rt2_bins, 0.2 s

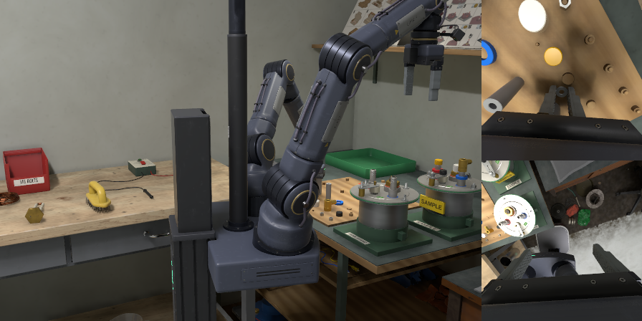R 413 -161 495, 0 0 -100, 0 -100 0, 110. L 359 508 21, 2 4 -100, -87 50 0, 19. Base. Camera -293 -1360 655, 19 95 -25, 98 -20 -1

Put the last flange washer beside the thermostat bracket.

0 128 128 128 128 128 128 0 128 126 145 128 128 128 255 128 128 128
